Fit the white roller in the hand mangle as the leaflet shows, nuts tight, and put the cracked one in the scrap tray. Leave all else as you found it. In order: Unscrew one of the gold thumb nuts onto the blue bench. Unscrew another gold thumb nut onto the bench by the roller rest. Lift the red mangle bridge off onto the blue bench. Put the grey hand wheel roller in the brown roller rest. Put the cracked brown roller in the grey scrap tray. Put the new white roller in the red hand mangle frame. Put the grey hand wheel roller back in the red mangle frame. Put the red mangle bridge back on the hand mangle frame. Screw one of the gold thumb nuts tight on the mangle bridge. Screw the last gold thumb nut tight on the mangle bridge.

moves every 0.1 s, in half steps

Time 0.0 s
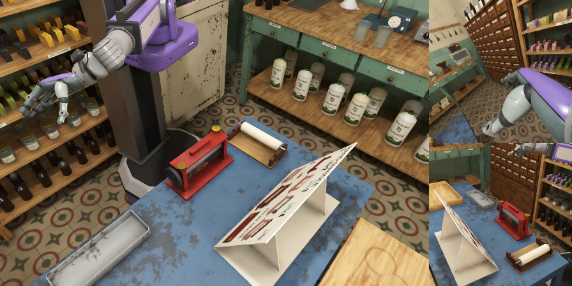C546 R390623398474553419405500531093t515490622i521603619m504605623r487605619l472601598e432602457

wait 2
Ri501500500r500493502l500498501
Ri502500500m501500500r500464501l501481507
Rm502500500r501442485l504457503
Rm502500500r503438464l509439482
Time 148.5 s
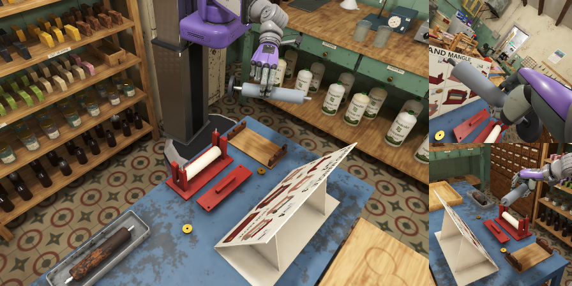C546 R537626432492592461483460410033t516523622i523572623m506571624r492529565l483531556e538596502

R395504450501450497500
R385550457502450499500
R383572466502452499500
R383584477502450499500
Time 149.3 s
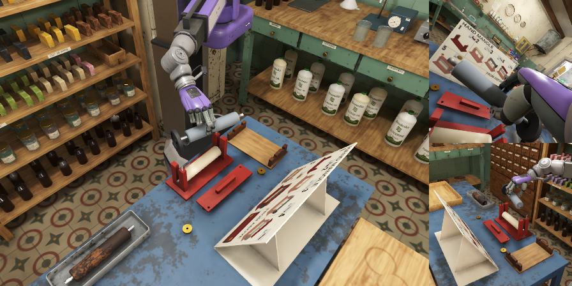C546 R493657421519593470551464422033t515523622i523572623m506571624r492528565l483531556e476616481

R439584487503454501500
R464566488503466501500
R482544495503478501500
R496524500503488501500
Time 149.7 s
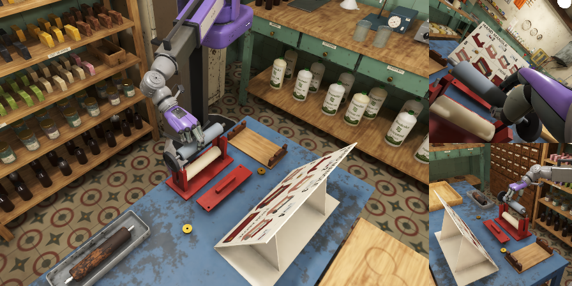C546 R486670419525594476568465435033t515523622i523572623m506571624r492528565l483531556e461628470

R501508502501494502500
Rt500533487m499476490r500500498
R502498504
hold
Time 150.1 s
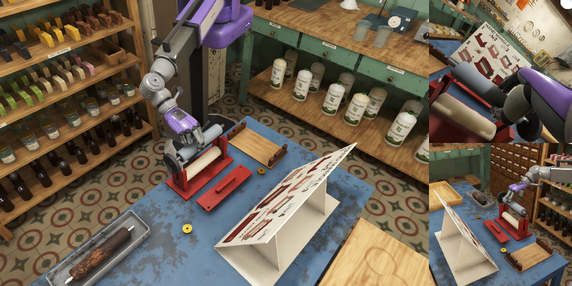C546 R486671419525594477569466436033t514523622i523572623m505571624r492528564l483531556e460629469

hold
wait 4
R501494502
R502494504
hold
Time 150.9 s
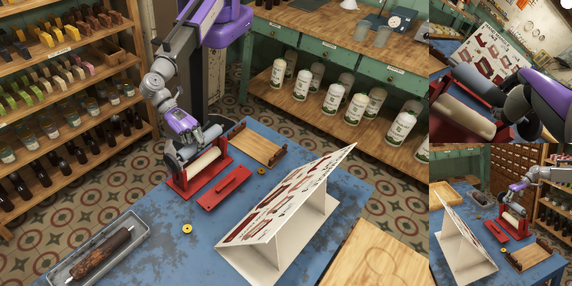C546 R486671419525594477569466436033t514523622i523572623m505571624r492528564l483531556e460629469

hold
hold
R501510502498498501500
R501524502
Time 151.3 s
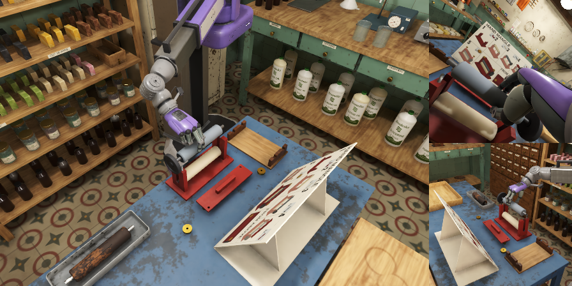C546 R486673419525594476569466437033t514523622i523572623m505571624r492528564l483531556e460630469

R500530500499498503500
R500526500
R501524502
R500524504
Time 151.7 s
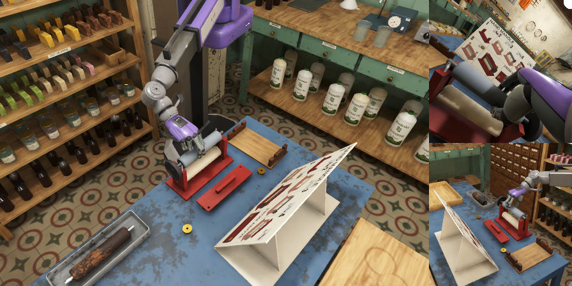C546 R486679419524594476570466437033t514523622i523572623m505571624r492528564l483531556e460636468

R499528503
R501532502
R501530502
R501524502
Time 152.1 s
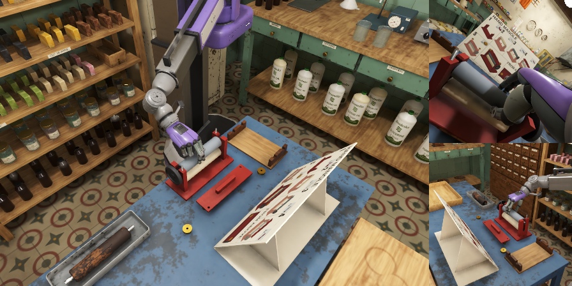C546 R486687419524594476570466437033t514523622i523572623m505571624r492528564l483531556e460642468

R501514502
hold
hold
R501498502500498500500t501525492i499494499m500481493
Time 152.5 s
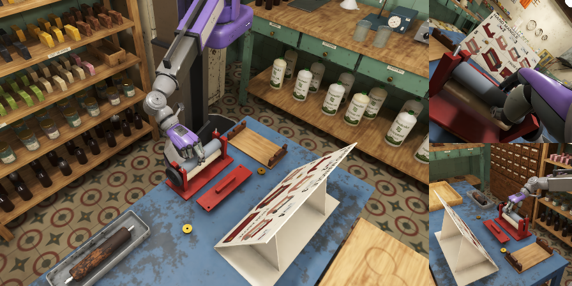C546 R486688419524594476570466437033t514523622i523572623m505571624r492528564l483531556e460644468

Rt500509498i500498500m500493498r500500499
Rt500499500i500501500m500501500r500500501
Rr499500500
Ri500501500m500501500r500500499
Rt500500499i500501500r500500499
Rt500498500i500503500m500503500
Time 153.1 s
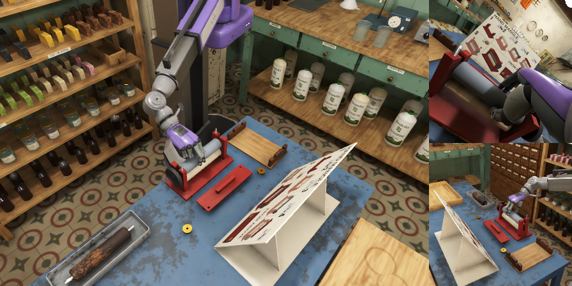C546 R486688419525594477571466438038t514521622i523574623m505574625r492528564l483531556e460644468

R501494502t500494500i500506500m500508499r500500503l500500503
R496480506t500493500i500508500m500508498r500499505l500500508
R492458511500502500500t501495500i501505500m501505499r499502509l500500507
R491428513t501498500i501502500m501501499r499501506l500501509
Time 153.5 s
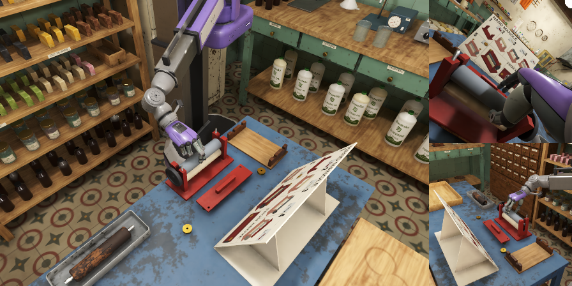C546 R485684420524594477570466437052t514515622i523582623m506581623r492528570l483530562e459640469

R501412506502502504500t501500500i500499500r499501504
R541448474512502512500i500498500m500499500r500501503l500501505
R585500441521502521500r500501503l500502504
R604532425524502524500l500501502
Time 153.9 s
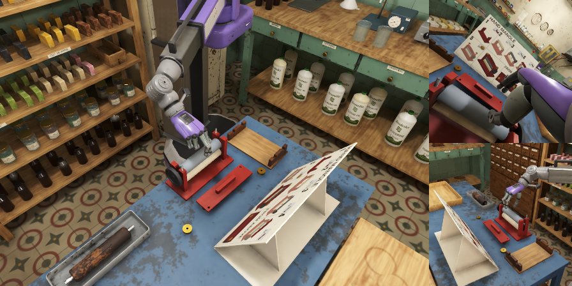C546 R492674415516597484572477434051t515514622i524580623m506581623r492530576l482531568e469628462

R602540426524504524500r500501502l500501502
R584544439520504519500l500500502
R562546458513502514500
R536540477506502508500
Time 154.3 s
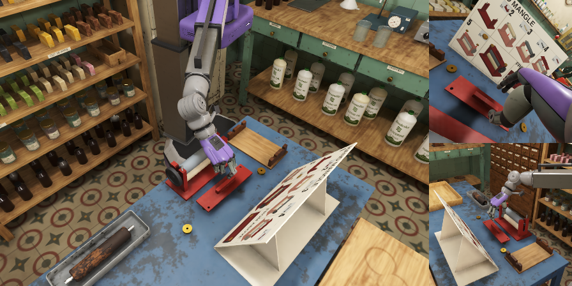C546 R510684403502600499572498431050t515515622i524580623m506580623r492531578l482532570e489631444

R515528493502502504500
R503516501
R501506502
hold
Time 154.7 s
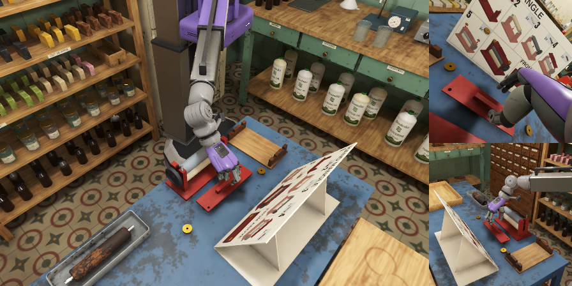C546 R511688402500600500571500430050t515515622i524580623m506580623r492531578l482532570e491634443

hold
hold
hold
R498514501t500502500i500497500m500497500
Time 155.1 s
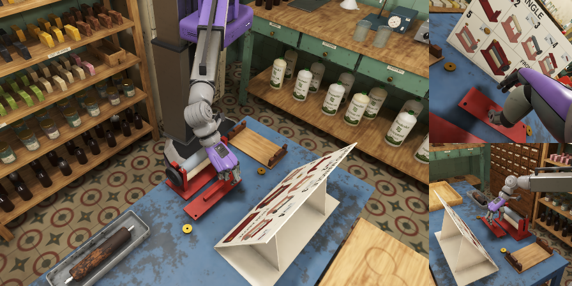C546 R511688402500600500571500430050t515515622i524580623m506580623r492531578l482532570e491634443

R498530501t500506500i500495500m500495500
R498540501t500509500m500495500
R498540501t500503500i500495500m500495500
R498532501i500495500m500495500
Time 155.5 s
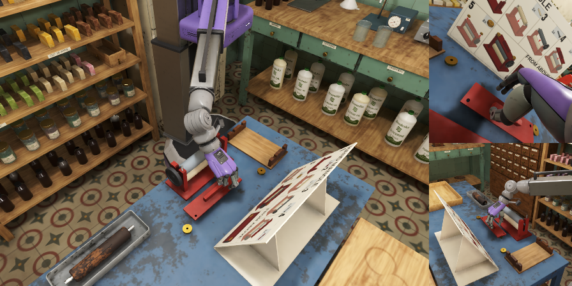C546 R511696401500600500572500430038t515521622i524575623m506575623r492531578l482532570e491641443

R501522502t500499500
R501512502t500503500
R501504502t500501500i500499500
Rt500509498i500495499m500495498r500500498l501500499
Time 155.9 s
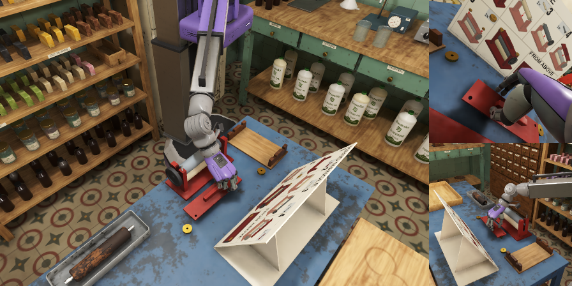C546 R511700401500600500571500430034t515522622i524571623m506571623r492531578l482532570e491644442

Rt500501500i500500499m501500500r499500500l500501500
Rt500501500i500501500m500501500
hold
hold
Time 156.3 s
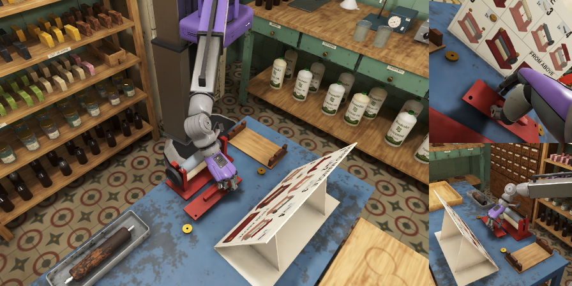C546 R511700401500600500571500430032t515524622i524571623m506571623r491531579l482533570e491644442

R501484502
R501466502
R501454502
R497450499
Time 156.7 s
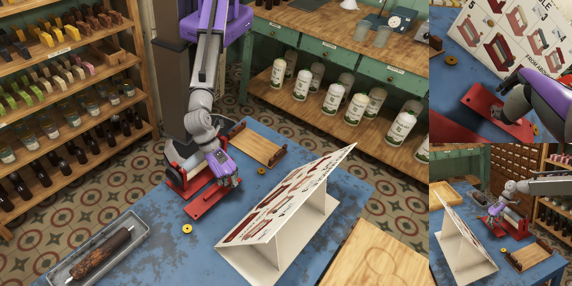C546 R511694401500600500571500430032t515524622i524571623m506571623r491531579l482533570e491639443

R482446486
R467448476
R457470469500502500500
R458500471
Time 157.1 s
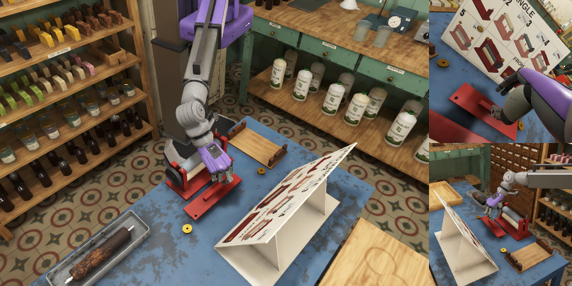C546 R505685397500600500571500430032t515524622i524571623m506571623r491531579l482533570e486631438

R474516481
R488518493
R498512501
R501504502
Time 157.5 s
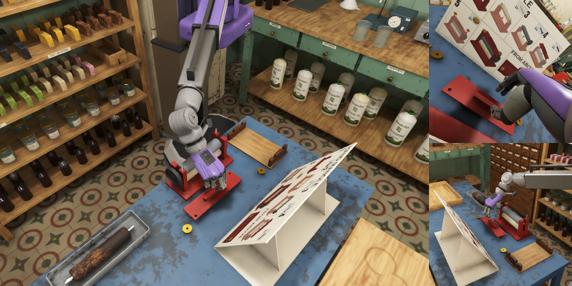C546 R501688394500600500571500430032t515524622i524571623m506571623r491531579l482533570e482634436

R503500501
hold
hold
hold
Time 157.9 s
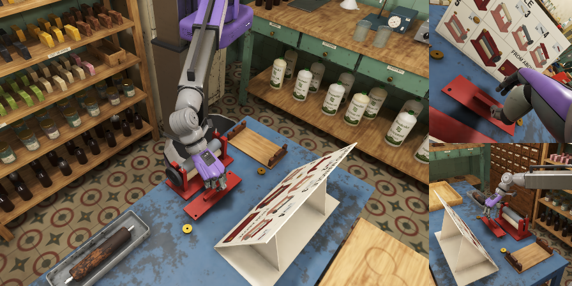C546 R501689394500600500571500429032t515524622i524571623m506571623r491531579l482533570e483634436

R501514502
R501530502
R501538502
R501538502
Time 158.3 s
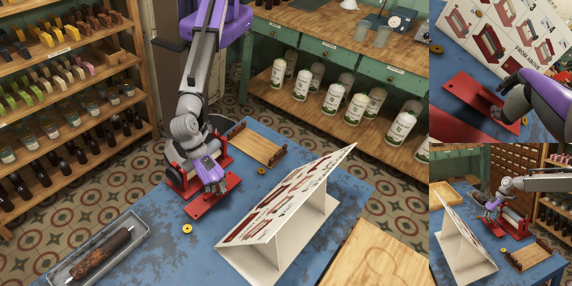C546 R501695394500600500571500429032t515524622i524571623m506571623r491531579l482533570e483639435

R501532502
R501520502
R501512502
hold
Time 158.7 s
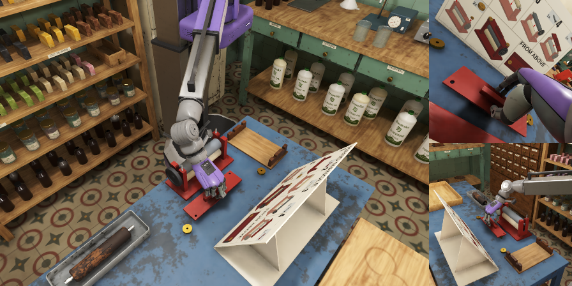C546 R501700394500600500571500429032t515524622i524571623m506571623r491531579l482533570e483644435

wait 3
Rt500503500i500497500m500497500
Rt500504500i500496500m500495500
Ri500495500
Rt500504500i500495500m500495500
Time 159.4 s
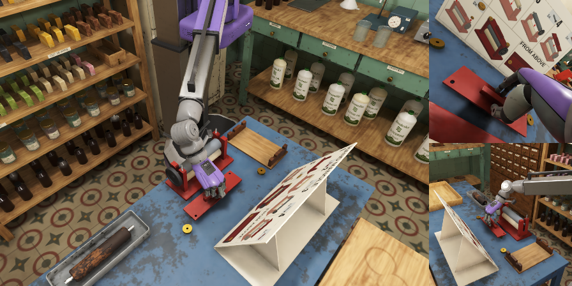C546 R501700394500600500571500429025t515527622i524567623m506567623r491531579l482533570e483644435

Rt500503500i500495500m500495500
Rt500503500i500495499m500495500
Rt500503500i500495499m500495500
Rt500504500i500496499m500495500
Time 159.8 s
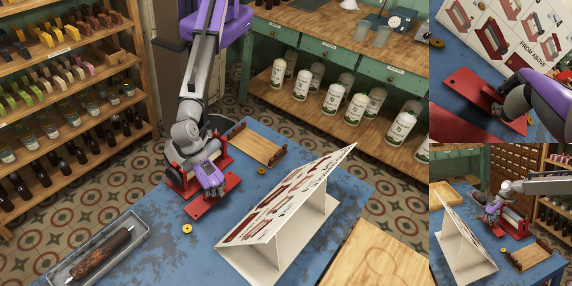C546 R501700394500600500571500429015t516531622i524561622m506561623r491531579l482533570e483644435

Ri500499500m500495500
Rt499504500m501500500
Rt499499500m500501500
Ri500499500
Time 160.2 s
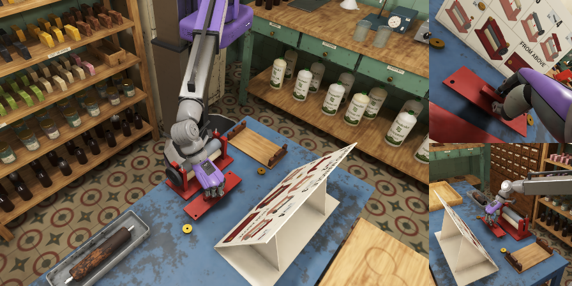C546 R501700394500600500571500430012t515533622i524560622m507560623r491531579l482533570e483644435

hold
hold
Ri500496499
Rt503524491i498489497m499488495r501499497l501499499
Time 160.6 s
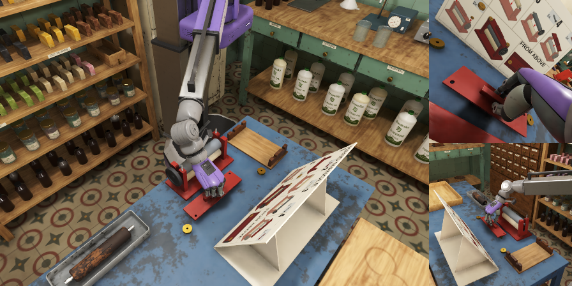C546 R501700394500600500571500429013t515531622i524559622m506560623r491531579l482533570e483644435

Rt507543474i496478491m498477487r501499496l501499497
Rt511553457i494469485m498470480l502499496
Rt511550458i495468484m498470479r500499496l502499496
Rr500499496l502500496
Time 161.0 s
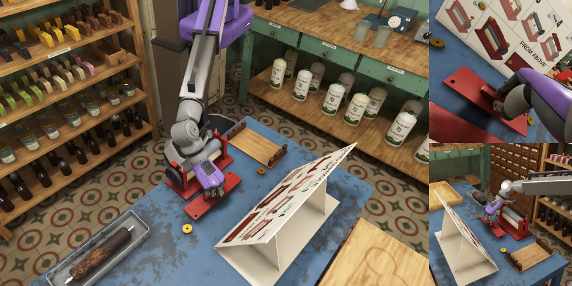C546 R501700394500600500571500430007t515536621i522558622m506558623r492530575l483531566e483644435

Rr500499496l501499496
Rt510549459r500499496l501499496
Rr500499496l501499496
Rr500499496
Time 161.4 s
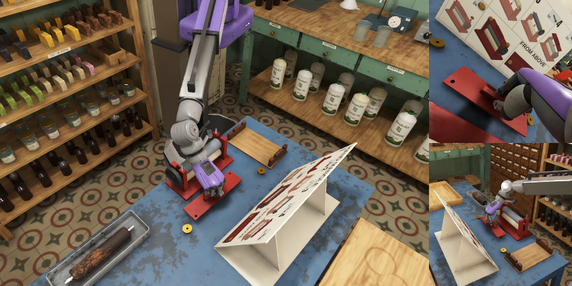C546 R501700394500600500571500430007t515536621i523558622m506558623r492529571l484530561e483644435

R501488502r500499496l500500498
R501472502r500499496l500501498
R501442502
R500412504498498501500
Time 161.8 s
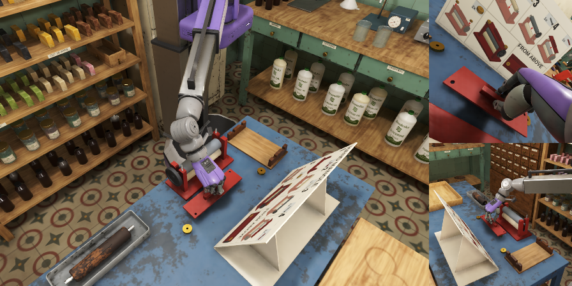C546 R501695394500600500571500429007t515536621i523558622m506558623r492528567l484531558e483640436

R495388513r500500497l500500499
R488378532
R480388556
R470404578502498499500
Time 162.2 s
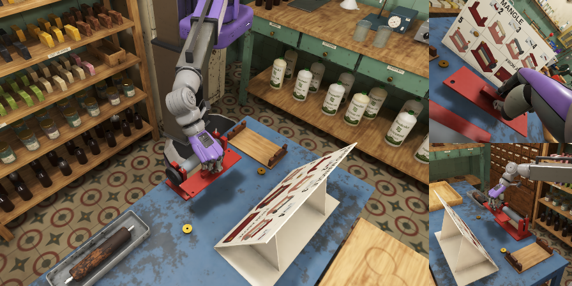C546 R499672400500600499572500430007t515536621i523558622m506558623r492528565l483531556e481620443

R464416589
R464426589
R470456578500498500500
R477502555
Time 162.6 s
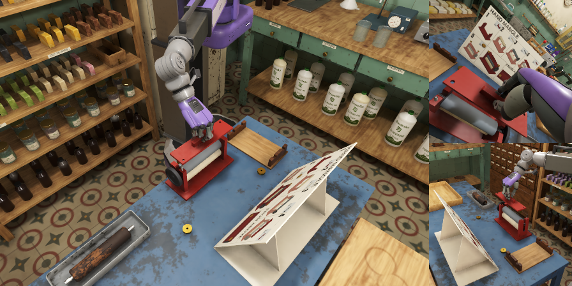C546 R492658418500600499572499431007t515536621i523558622m506558623r492528565l483531556e475608460

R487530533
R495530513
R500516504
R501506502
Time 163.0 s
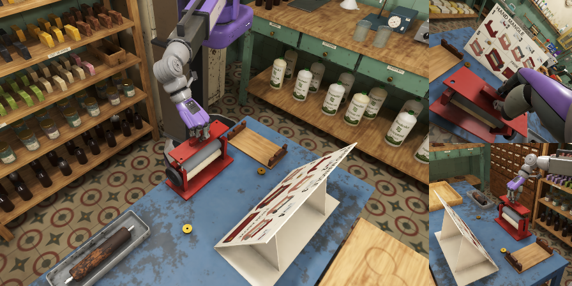C546 R490665422500600500573500431007t515536621i523558622m506558623r492528565l483531556e473613463

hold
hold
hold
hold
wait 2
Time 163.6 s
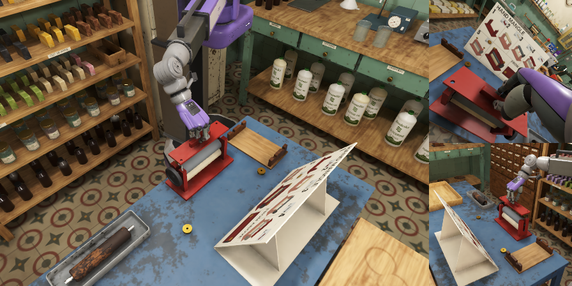C546 R490665422500600500573500431007t515536621i523558622m506558623r492528565l483531556e473614463

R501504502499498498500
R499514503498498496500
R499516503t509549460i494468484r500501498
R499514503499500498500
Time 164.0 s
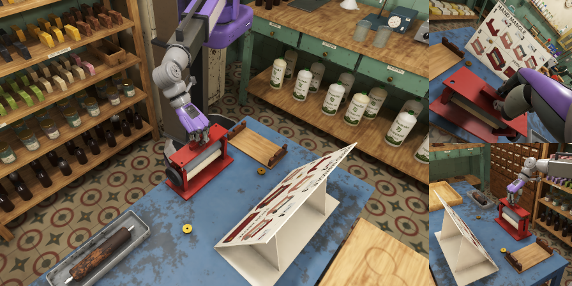C546 R489669422502600499573498432007t514536621i523558622m506558623r492528564l483531556e472617463

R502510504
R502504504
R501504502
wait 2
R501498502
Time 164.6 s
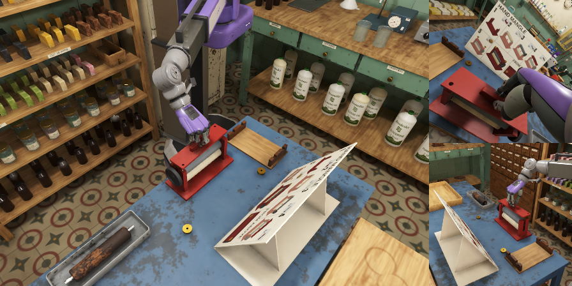C546 R489670422502600499573498432007t514536621i524557622m506558623r493528564l483531556e472619463

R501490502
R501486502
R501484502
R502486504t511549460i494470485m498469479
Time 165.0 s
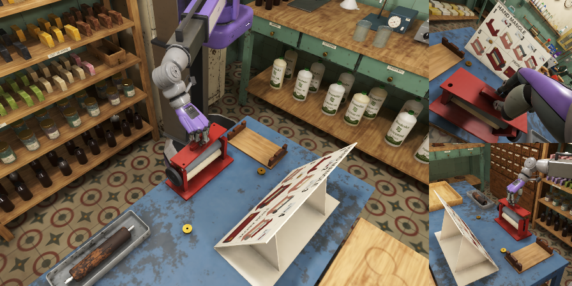C546 R489669422502600499573498432007t514536621i524557622m506559623r493528564l483531556e472617463

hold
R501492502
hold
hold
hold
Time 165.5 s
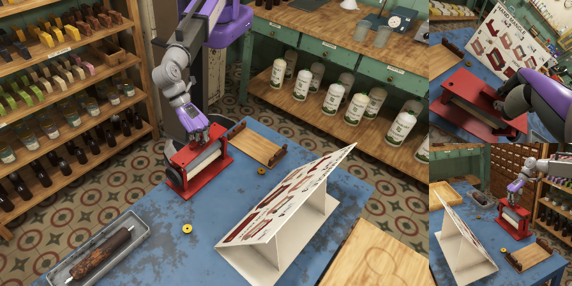C546 R489668422502600499573498432007t514536621i523557622m506558623r493528564l483531556e472617463

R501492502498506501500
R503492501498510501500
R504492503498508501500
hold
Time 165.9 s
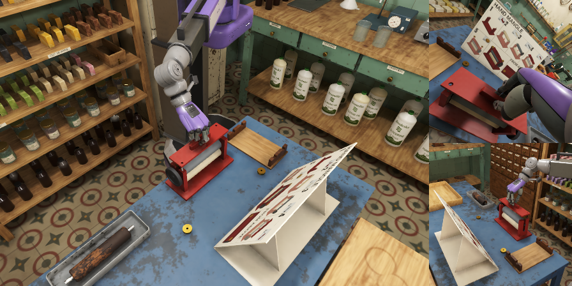C546 R490668422502600498570497428007t514536621i523557622m506558623r493528564l483531556e473617465

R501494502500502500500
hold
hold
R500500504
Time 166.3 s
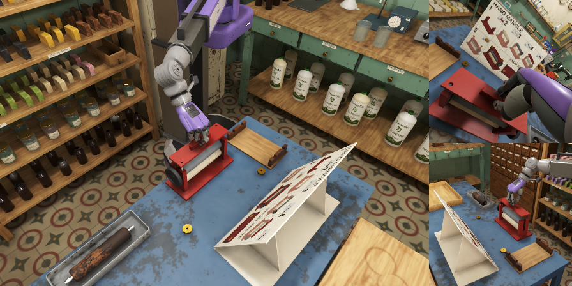C546 R490668422502600498569497428007t514536621i523557622m506558623r493528564l483531556e473617465

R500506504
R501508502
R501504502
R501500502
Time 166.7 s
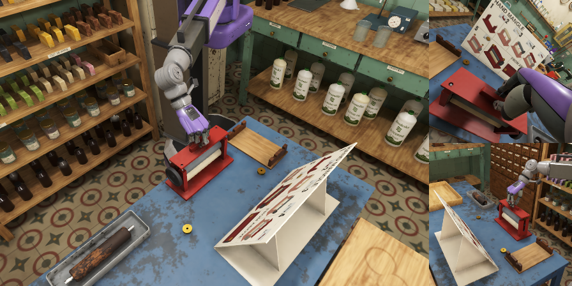C546 R490671422502600498569497428007t514536621i523557622m506558623r493528564l483531556e473619465

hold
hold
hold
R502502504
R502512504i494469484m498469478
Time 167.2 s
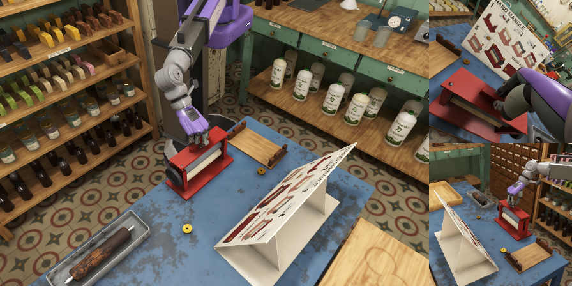C546 R490672422502600498569497428007t514536621i523557622m506558623r493528564l483531556e473620465

R501514502
R501510502
R501504502
hold
